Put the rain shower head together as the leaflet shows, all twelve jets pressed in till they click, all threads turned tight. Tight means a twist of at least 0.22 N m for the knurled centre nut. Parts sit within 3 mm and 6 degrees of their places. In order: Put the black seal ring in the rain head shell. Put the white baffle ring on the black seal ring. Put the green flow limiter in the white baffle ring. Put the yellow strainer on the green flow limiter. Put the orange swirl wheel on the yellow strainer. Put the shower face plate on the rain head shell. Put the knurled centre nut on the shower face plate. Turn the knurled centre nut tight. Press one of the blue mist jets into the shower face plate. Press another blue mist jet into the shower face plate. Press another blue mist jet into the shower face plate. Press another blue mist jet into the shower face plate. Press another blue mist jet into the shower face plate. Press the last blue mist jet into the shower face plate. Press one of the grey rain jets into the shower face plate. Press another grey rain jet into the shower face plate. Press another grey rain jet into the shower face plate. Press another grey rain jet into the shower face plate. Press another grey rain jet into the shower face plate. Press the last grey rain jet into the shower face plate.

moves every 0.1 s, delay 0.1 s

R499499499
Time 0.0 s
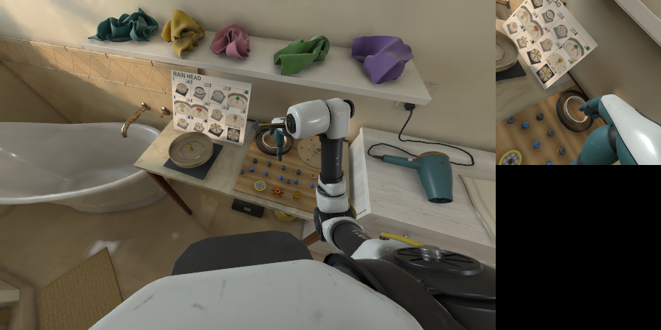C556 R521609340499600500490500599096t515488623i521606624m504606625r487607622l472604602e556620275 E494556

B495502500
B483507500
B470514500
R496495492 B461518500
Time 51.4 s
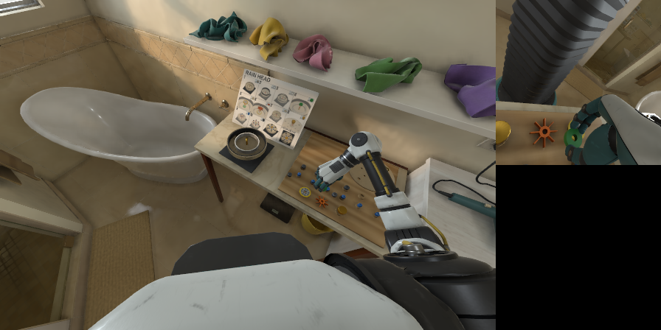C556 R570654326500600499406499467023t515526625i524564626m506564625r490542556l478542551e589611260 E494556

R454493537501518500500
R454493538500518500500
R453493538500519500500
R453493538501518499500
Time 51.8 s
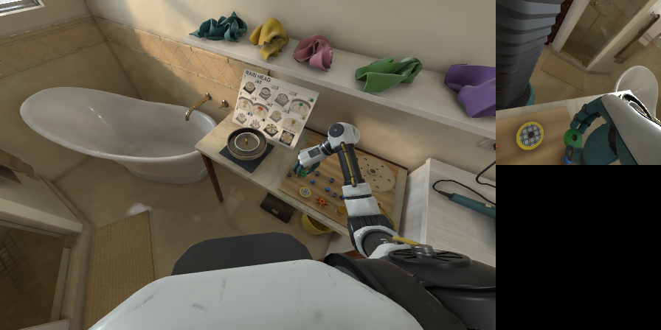C556 R551652342499600499400499493023t515526625i524564626m506564625r490542556l478542551e571617271 E494556

R454494537501518499500
R453493537501518500500
R454493537501518500500
R454493537501518499500
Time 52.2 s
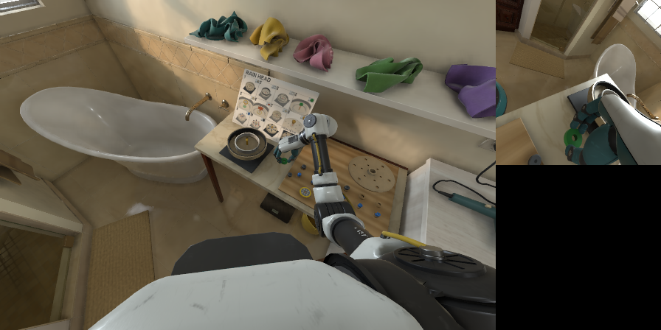C556 R533650358499600499402500518023t515526625i524564626m506564625r490542556l478542551e552618280 E494556

R454493537501518499500
R454493537501518500500
R454493537501518500500
R455494536501518499500
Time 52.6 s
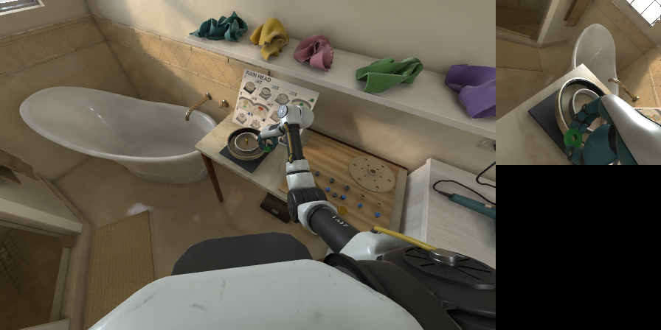C556 R514647374499600499410500543023t515526625i524564626m506564625r490542556l478542551e534612289 E494556

R459495533501517499500
R464496529501515499500
R471498524502512500500
R478499518502509500500
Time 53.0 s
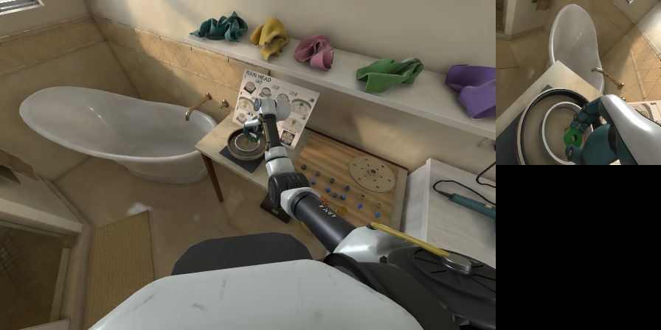C556 R499646387500600499421500561023t515526625i524564626m506564625r490542556l478542551e522603296 E494556

R489500509
R496499503501502500500
hold
hold
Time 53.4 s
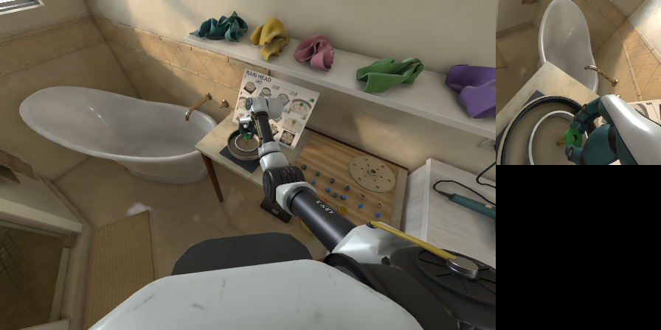C556 R496646389500600500424500564023t515526625i524564626m506564625r490542556l478542551e520601297 E494556

hold
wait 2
R500499498
hold
hold
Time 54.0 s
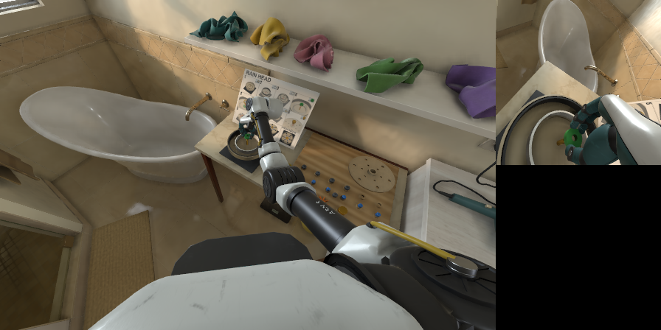C556 R496647389500600500423500564023t515526625i524564626m506564625r490542556l478542551e520601297 E494556

hold
R498503500498500498500
R497507502497500497500
R497509502
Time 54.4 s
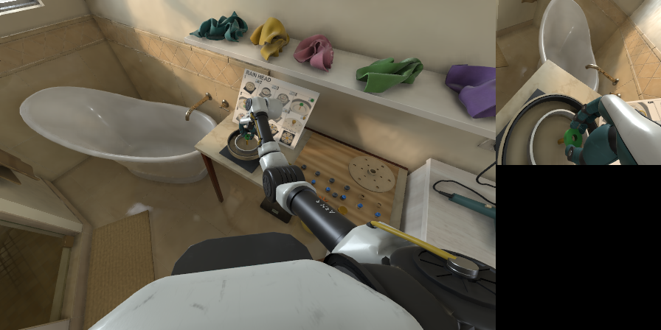C556 R496648390502600498423503564023t515526625i524564626m506564625r490542556l478542551e519599298 E494556

R499508500499500499500
R500504498
hold
hold
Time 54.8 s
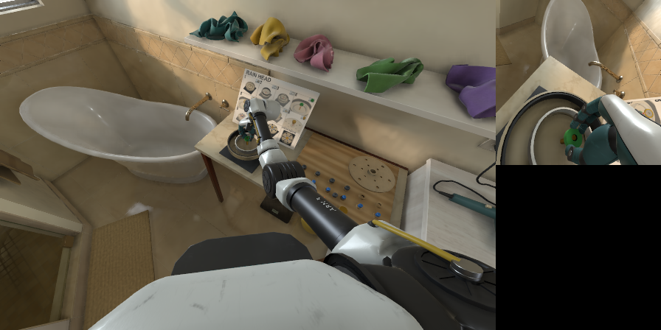C556 R496651390502600497423504564023t515526624i524564626m506564625r490542556l478542551e520598299 E494556

hold
R499501500498500497500
R498504500496500495500
R498507500497500496500
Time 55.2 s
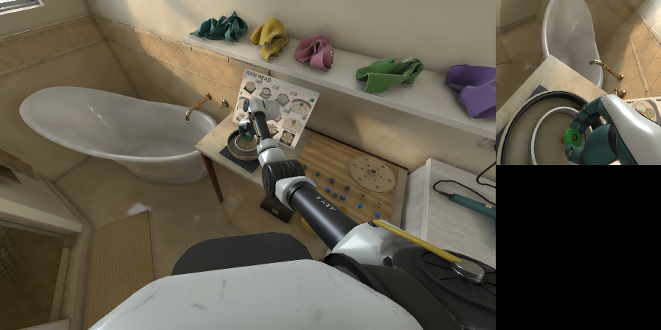C556 R496652390506600494424508564023t515526624i524564626m506564625r490542556l478542551e519595301 E494556

R499509499
R500513498502500502500
R501516498504500504500
R501515497
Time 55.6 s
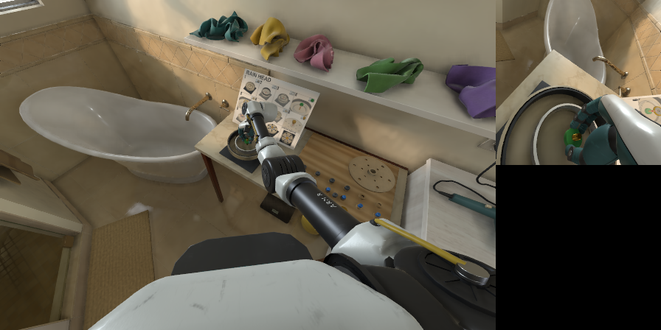C556 R496658390504600495424506564023t516526625i524564626m506564625r490542556l478542551e520596301 E494556

R500511498502500502500
R500505498
hold
hold
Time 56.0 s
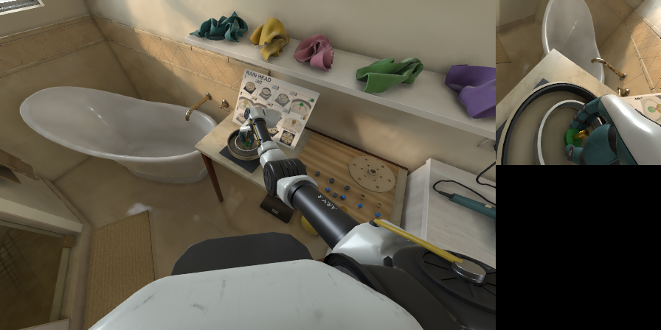C556 R496661390502600497424503564023t516526625i524564625m506564625r490542556l478542551e520597300 E494556

hold
Rt500509498i499495499m500495499
Rt500501500i500500501m500499500
Rt500498500i500502500m500502500
Rt500496500i500504500m500504500
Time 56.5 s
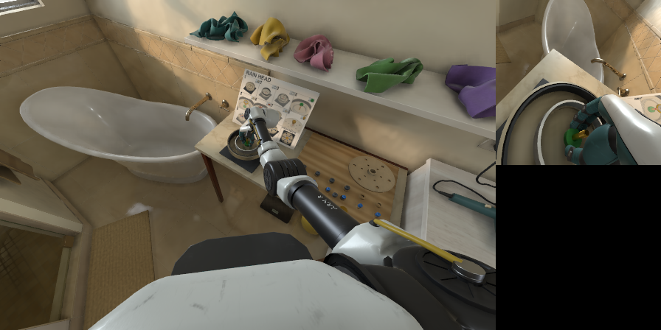C556 R496661390502600497424503564026t516524625i524564626m506566626r490542556l478542551e521597301 E494556

Rt500491499i500513499m500511499r500499502l500499501
Rt500483499i500519499m500522499r500497503l500500503
Rt500488500i500524499m500522499r500499506l500499504
Ri499520499m500517499r500499504
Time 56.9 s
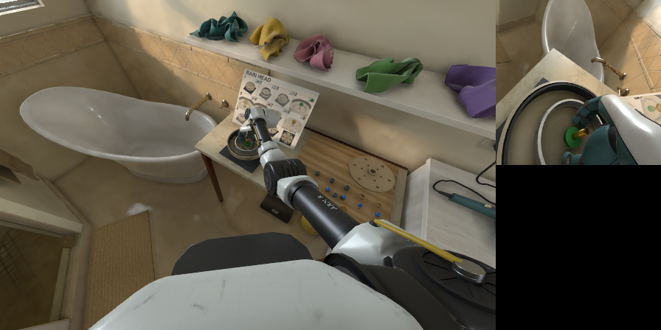C556 R496661390502600497424503564059t516510624i524582625m506584624r490540560l478541554e520597300 E494556

Rt499500500i499513499m500510500r500500503l501498504
Ri499506499r500500502
R497499499i500498501m500506501r500500502l501499503
Ri500492501m500505501r500500502
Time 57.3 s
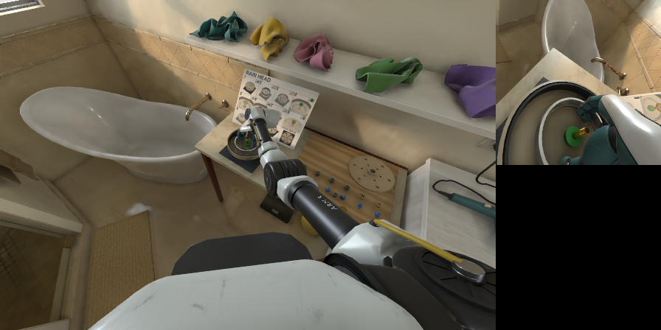C556 R496661390502600497424503564067t515509624i523594624m506588624r490540563l479539558e520597301 E494556

R497494499i500491501m500504501r500500502
R497486499i500492501m500504502r500500502l500500501
R500475497m500502501
R505467491500502500500i500499500m500500501
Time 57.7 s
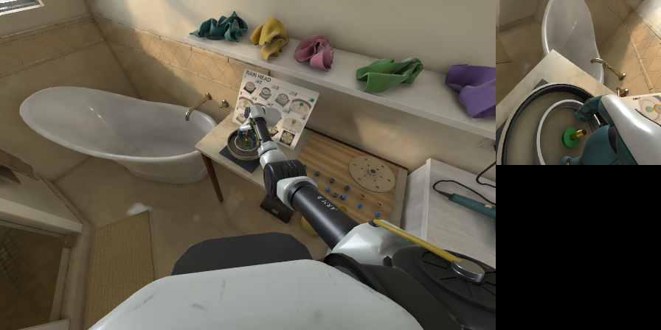C556 R496656390502600497424503564063t515509624i523584625m506591626r490540566l479539559e520598299 E494556

R515468482500504500500m500495500
R525474473500506500500m500494500
R532483466500507500500
R536494462500508500500
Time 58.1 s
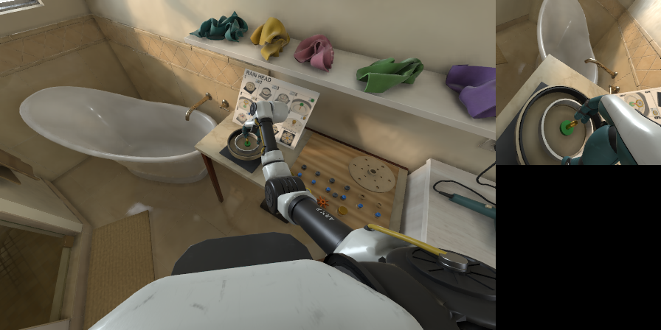C556 R505646380502600498429503570060t515510624i523584625m506585626r490540566l479539560e523611289 E494556

R538503461500509500500
R539507460500509500500
R538508460500509500500
R537510461499508500500
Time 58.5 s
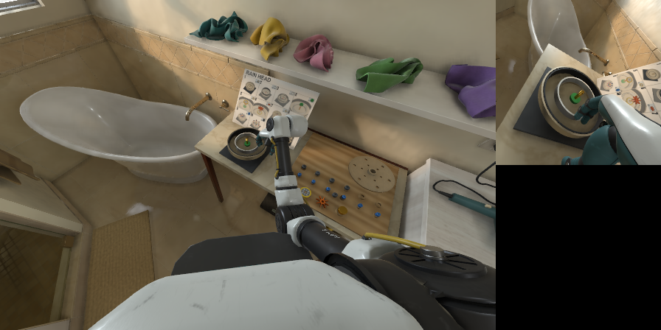C556 R521648365501600499438501579060t515510624i523584625m506585626r490540566l479539560e532623273 E494556

R537512461499508500500
R538513461500509500500
R538513461500509500500
R537513462500508500500
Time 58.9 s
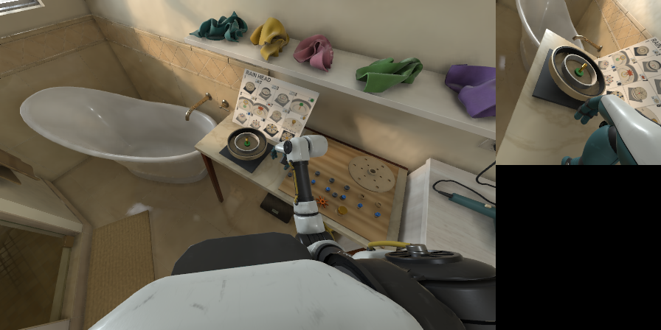C556 R537654349501600499449501586060t515510624i523584625m506585626r490540566l479539560e547630255 E494556

R536513462500508501500
R536513462501509500500
R534512465501508500500
R530511469500507500500
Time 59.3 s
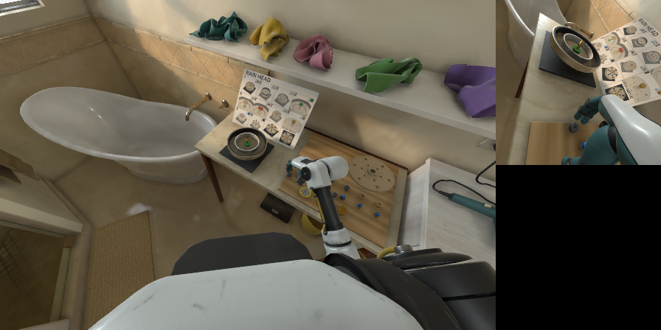C556 R552660334500600500459500591060t515510624i523584625m506585626r490540566l479539560e568628235 E494556

R525509474500506500500
R520507479500505500500
R513504485500503500500
R506502493
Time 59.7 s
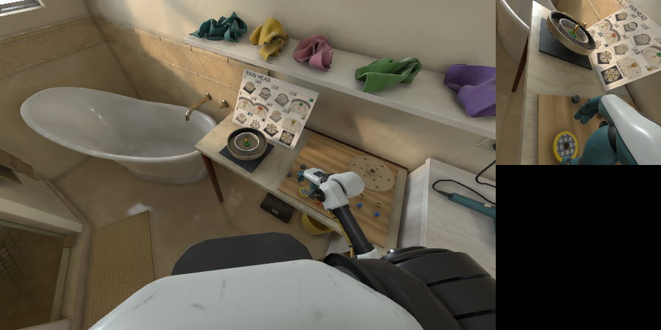C556 R560663325500600500466500594060t515510624i523584625m506585626r490540566l479539560e582620224 E494556

R501500499
hold
hold
hold
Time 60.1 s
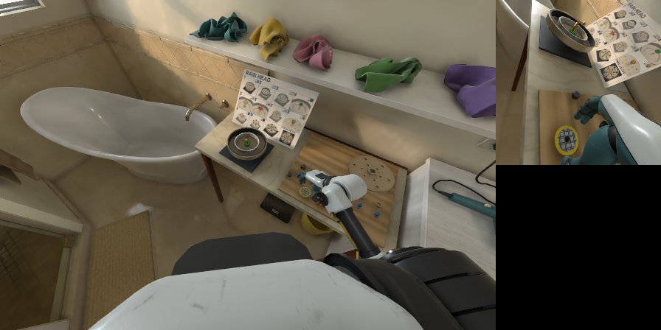C556 R561663324500600500466500594060t515510624i523584625m506585626r490540566l479539560e583619223 E494556

hold
R499500501
R499500502
hold
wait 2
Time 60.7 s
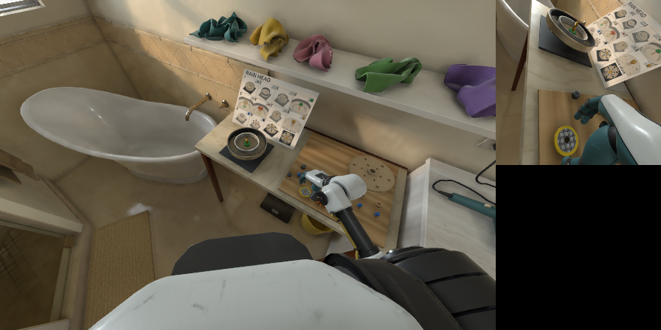C556 R561663325500600500466500594060t515510624i523584625m506585626r490540566l479539560e582619224 E494556

R499506500
R499514499
R499516499
R499513500
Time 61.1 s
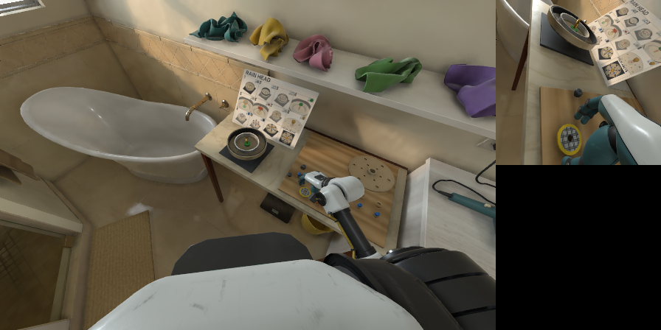C556 R561668324500600500466500594060t515510624i523584625m506585626r490540566l479539560e580621223 E494556

R499507501
hold
hold
R498499500
hold
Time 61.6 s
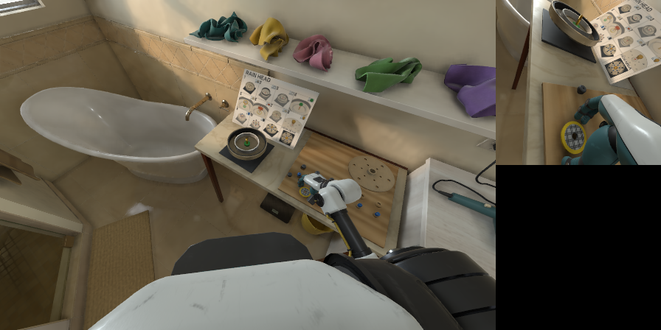C556 R561670325500600500466500594060t515510624i523584625m506585626r490540566l479539560e578622223 E494556

hold
hold
Rt500505500i500495500m500495499
hold
Rt500505500i500495500m500495500
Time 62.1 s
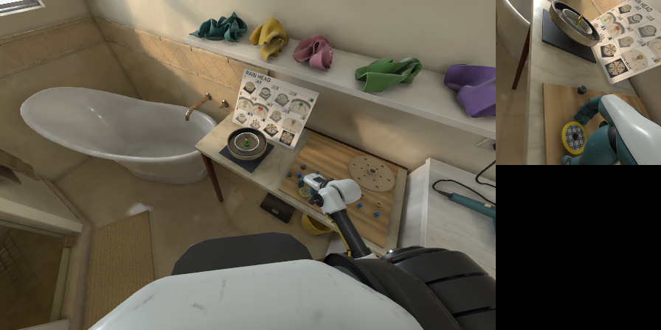C556 R561670324500600500466500594053t515513624i523581625m506581625r490540566l479539560e578622223 E494556

Rt500504500i500495500m500496500
Rt500504500m500495500
Rt500504500i500495500m500495500
Rt500499500i500501500m500495500
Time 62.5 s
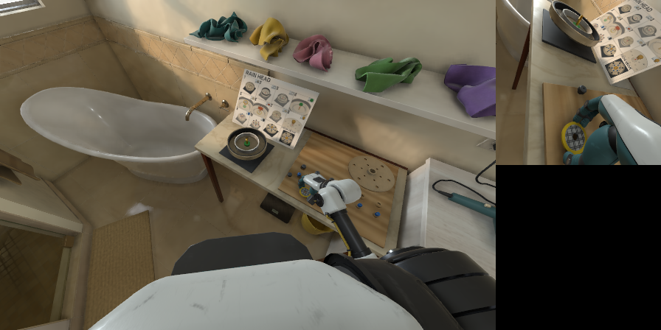C556 R561670324500600500466500594045t515516624i523576625m506576625r490540566l479539560e578622223 E494556

Rt501505500i500499500m500499500
Rt501511499i500496500m500498499r500500497l500500498
Rt501516497i500494499m500496498l501500497
Rt501514498m500494498r500500497
Rt500514498i499492499m500491498r500500497l501501497
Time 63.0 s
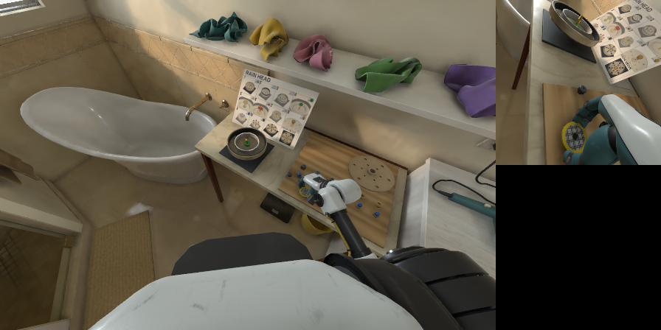C556 R561670324500600500466500594043t515518624i524576625m506577625r490540563l479539557e578622223 E494556

Rr500500497
Rr500500497l500500498
Rt501515497r500500497l500500498
hold
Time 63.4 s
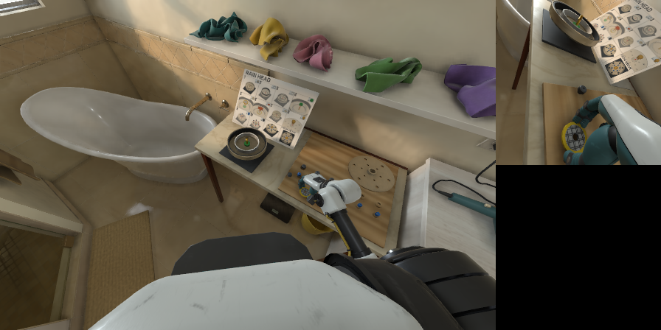C556 R561670324500600500466500594043t515518624i524575625m506575625r490540560l479540554e578622223 E494556

Rr500501498l500501498
hold
hold
R498490502r499501499l500501499
R494482506500499500500
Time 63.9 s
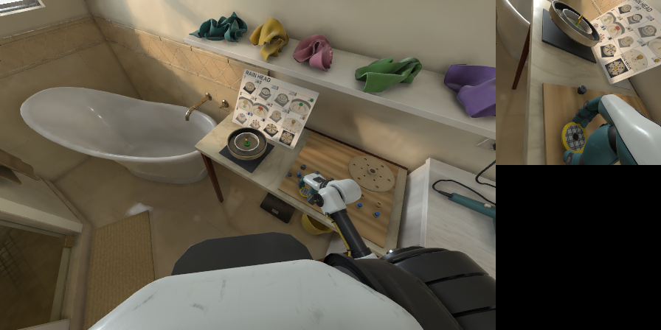C556 R561670324500600500466500594043t515518624i524575625m506576625r490541557l479541552e578622223 E494556

R484479516500497500500
R474482525500494500500r500501499
R466483534500492500500
R461483538500491500500
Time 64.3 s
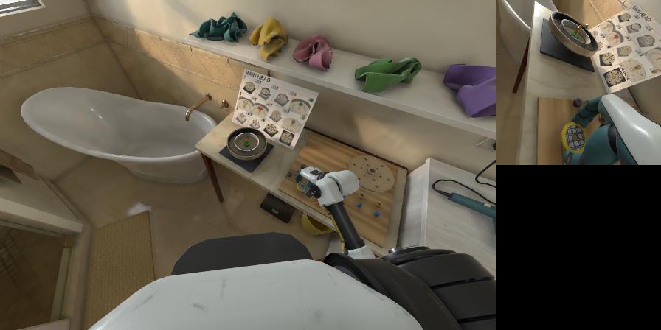C556 R554663332500600500460499592043t515518624i524575625m506576625r490542556l478542551e568627235 E494556

R460482540500491500500
R460482539500491499500
R461482538500492499500
R460482538500491500500
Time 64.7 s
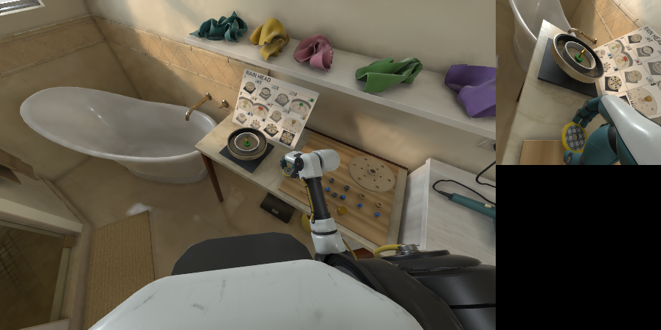C556 R538656348500600500449500586043t515518624i524575625m506576625r490542556l478542551e547630255 E494556

R460482538500491500500
R459483539500491500500
R460486539500491500500
R460488539501491500500
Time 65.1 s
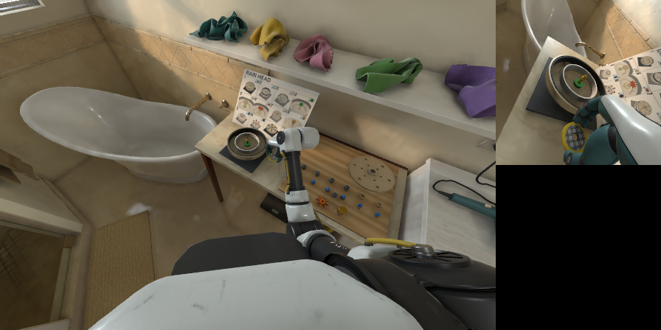C556 R522650364500600499438501579043t515518624i524575625m506576625r490542556l478542551e532623274 E494556

R459490539501491500500
R459491538501491500500
R463495534501492500500
R468499529501494500500
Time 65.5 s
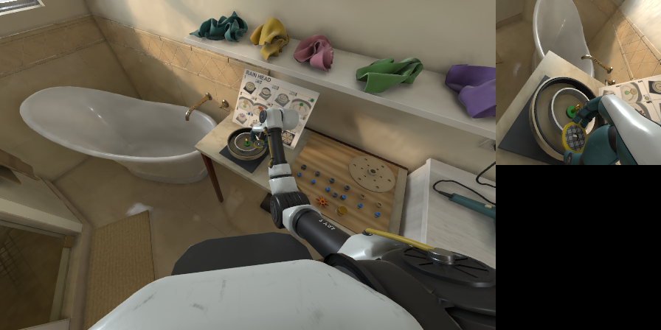C556 R506646380500600499428501570043t515518624i524575625m506576625r490542556l478542551e523610289 E494556

R475504523501495500500
R481505518501496500500
R489504509
hold
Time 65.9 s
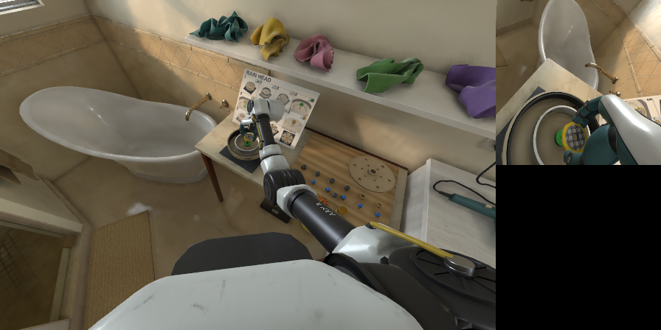C556 R497648389501600499424501564043t515518624i524575625m506576625r490542556l478542551e520600297 E494556

R500499499
hold
hold
hold
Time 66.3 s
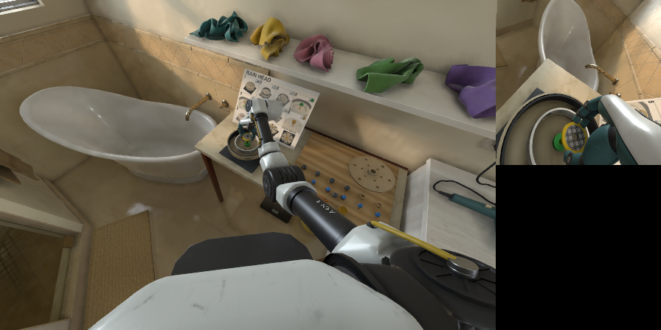C556 R496649390500600500424500565043t515518624i524575625m506576625r490542556l478542551e520601297 E494556

hold
R499498498
R499497497
hold
hold
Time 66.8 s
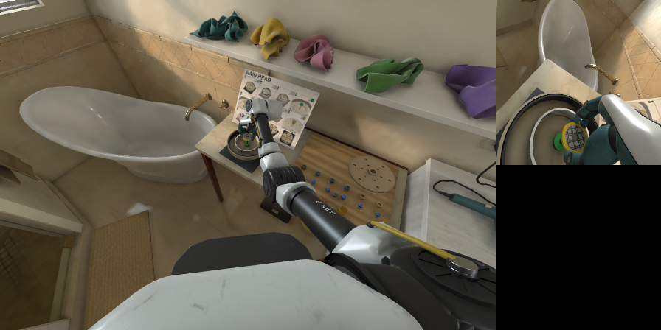C556 R496648389500600500424500565043t515518624i524575625m506576625r490542556l478542551e520601297 E494556

R499499499
hold
R499500499499500501500
R499503499496500503500
R499506499495500503500
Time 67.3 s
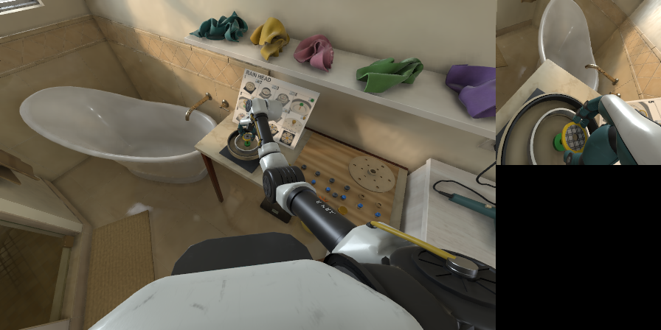C556 R496649389499600499424500565043t515518624i524575625m506576625r490542556l478542551e521600298 E494556

R499507500
R499506499
hold
R499498498500500500500
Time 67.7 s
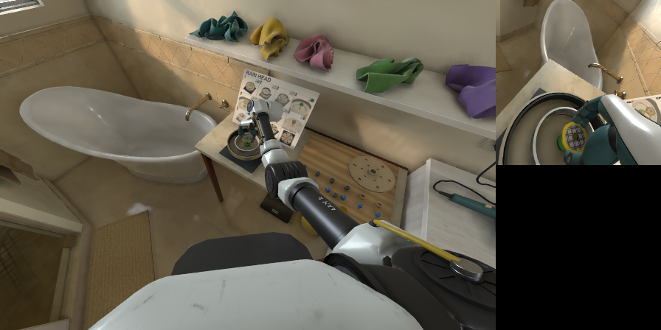C556 R496652389497600495424501565043t515518624i524575625m506576625r490542556l478542551e521599299 E494556

hold
hold
R498502500497500496500
R497505501494500493500
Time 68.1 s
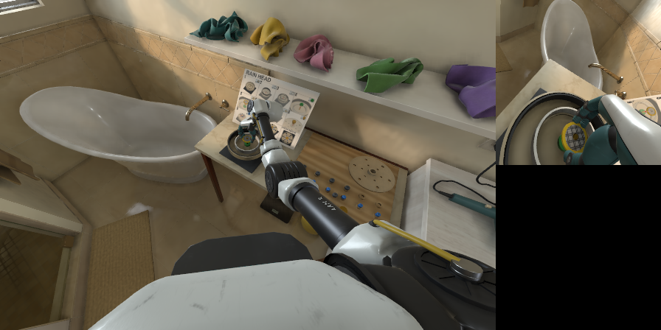C556 R496652389499600493424503565042t515518624i524575625m506576625r490542556l478542551e521597300 E494556

R497507501
R499508499
R500511497503500503500
R501512496506500506500
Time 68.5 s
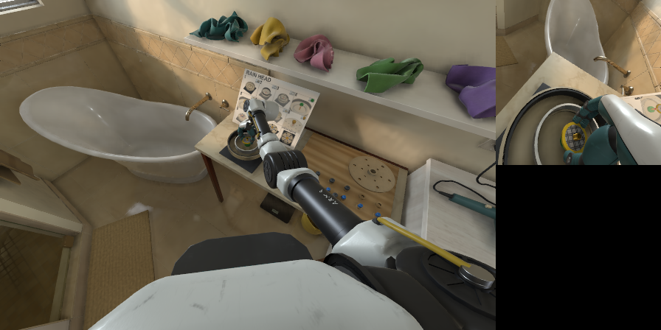C556 R496657390502600490424507564043t515518624i524575625m506575625r490542556l478542551e521593303 E494556

R501510497505500505500
R501506498
hold
R499500499
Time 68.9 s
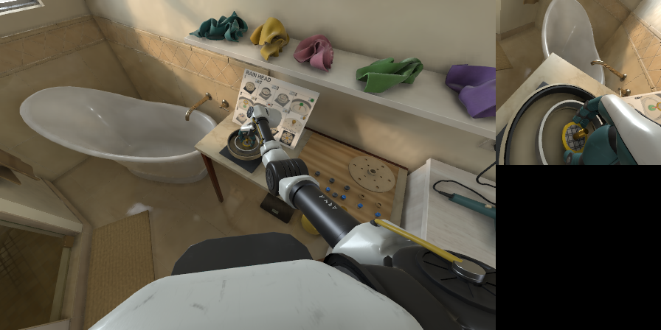C556 R496660390497600495424501565042t515518624i524575625m506575625r490542556l478542551e522597301 E494556

hold
hold
hold
hold
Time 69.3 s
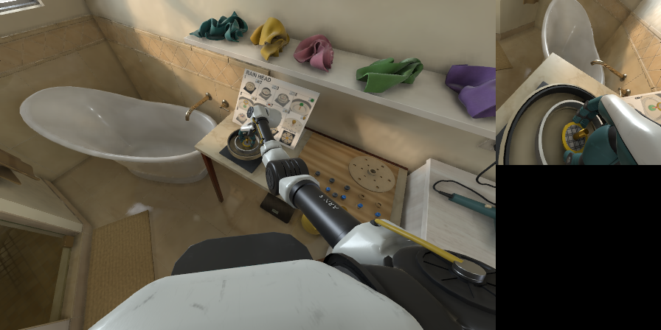C556 R496660390497600495424501565043t515518624i524575625m506575625r490542556l478542551e522597301 E494556

Rt502513498i499494499m500494499r500501500
Rt501505500i500497500m500498500
Rt500499500i500501500m500501500r500499500
Rt499497500i500503500m500503500r500499500
Rt500496500i500505500m500505500
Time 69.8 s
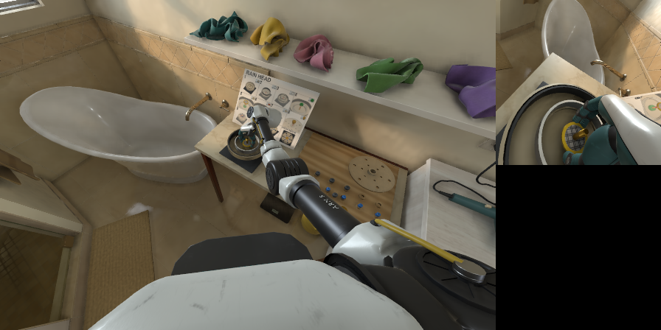C556 R496660390497600495424501564046t515515624i524576625m506577625r490542556l478542551e522597301 E494556

Rt500494500i500507500m500507500r500500503l500499501
Rm500505500r500499504l501497503
Rt500498500r500497504l501498505
Rr500499505
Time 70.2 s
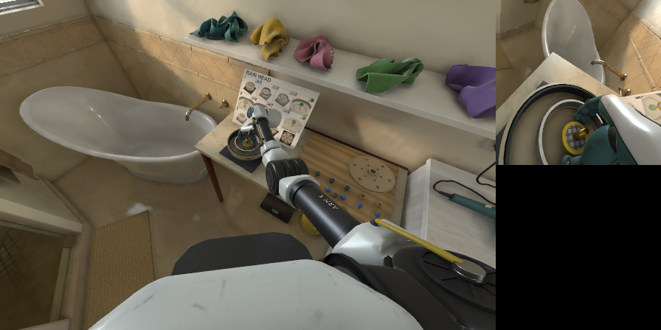C556 R496660389497600495424501565058t515510624i524583625m506583625r490540560l479539555e522597301 E494556

Rr500500504l500500503
R499497499r500501503
R499489498r500500502l500500502
R500480498r500500502
